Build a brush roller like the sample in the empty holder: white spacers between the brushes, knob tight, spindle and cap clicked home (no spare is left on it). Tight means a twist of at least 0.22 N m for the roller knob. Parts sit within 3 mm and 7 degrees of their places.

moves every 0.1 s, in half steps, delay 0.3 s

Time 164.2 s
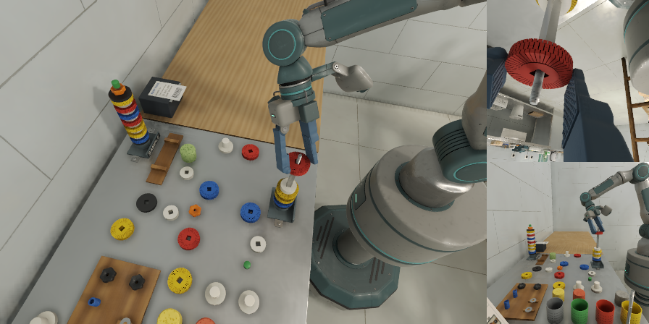C556 R541622332532581451590490543056e604527350

R502568501
R502566501
R502554501
R502536501
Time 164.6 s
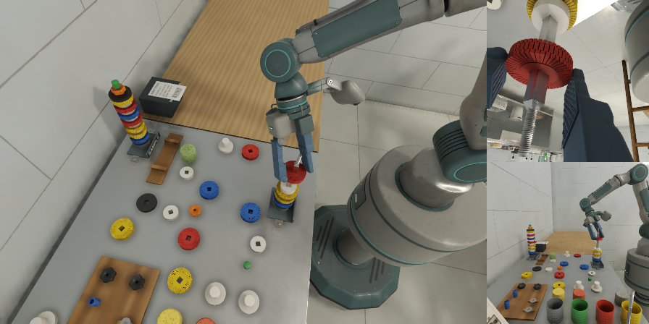C556 R541632332532581451590490543056e601529351

R503522499
R502510501
hold
hold
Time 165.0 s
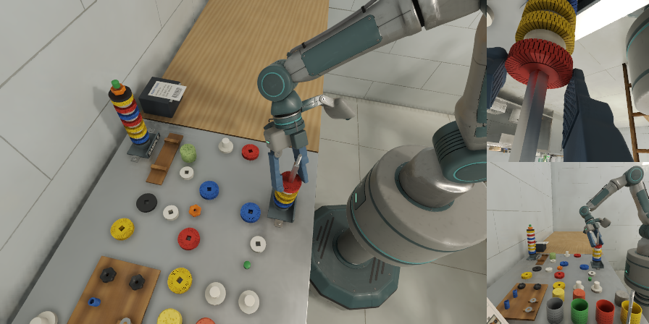C556 R541642332532581451590490543056e595532352

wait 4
R502496501
hold
hold
hold
R502496501500500500516
hold
hold
hold
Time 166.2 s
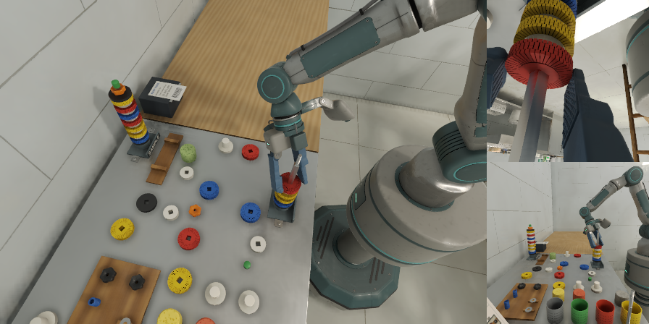C556 R541643332532581451590490543056e594532352

hold
hold
R502494505
R500486517
R495476532
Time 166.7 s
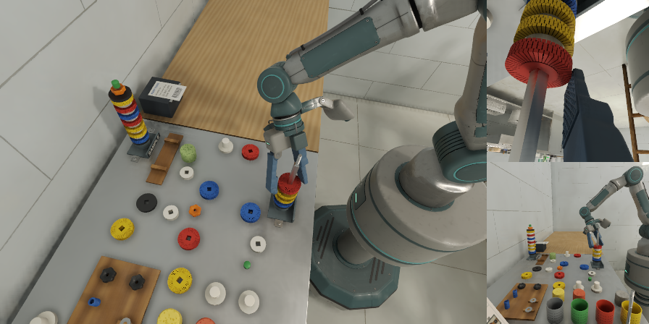C556 R541643332532581451590490543072e594532352

R486464546
R468462548498508499500
R444472537496526499500
R414488524493548496500
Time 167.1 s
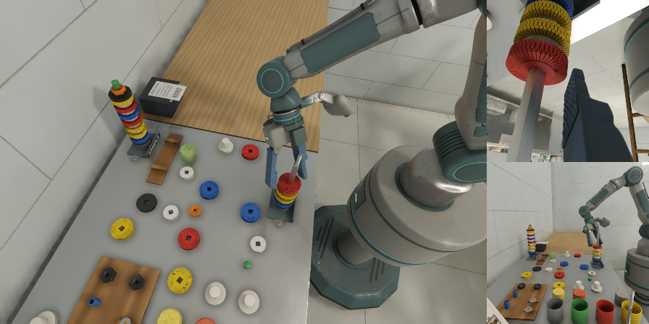C556 R540640336532581451590490543072e595532354

R385498512491566494500
R364508505489576494500
R354516501488580496500
R353526492490576498500
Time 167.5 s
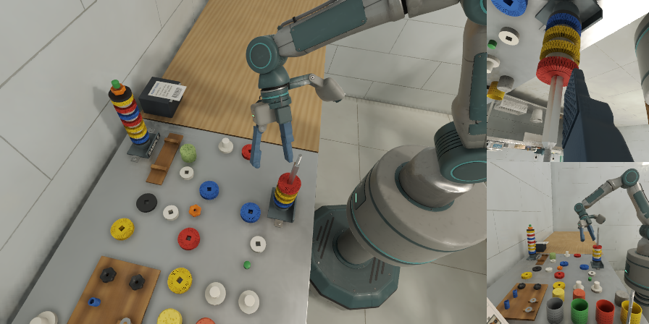C556 R525635344521579442597489520072e589536360

R356534478494570502500
R367544458502564504500
R381552438509562503500
R406554428513564500500
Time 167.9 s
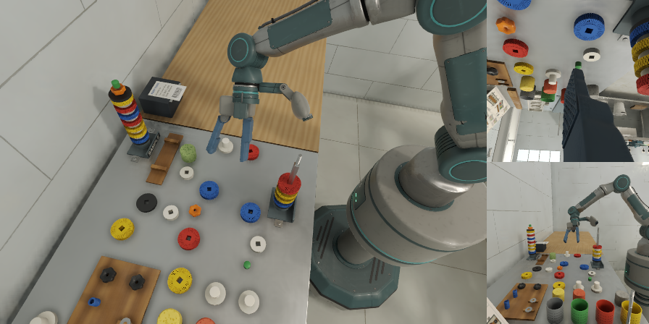C556 R494640343489574434593484467072e579544362

R436546425514566497500
R463538434512560494500
R483530446507552497500
R490526463501536498500
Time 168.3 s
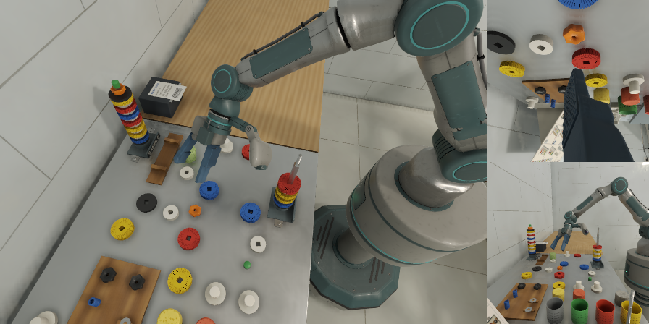C556 R472650333465578448573487433072e574547355

R495524481500520500500
R496518492500508500500
hold
hold
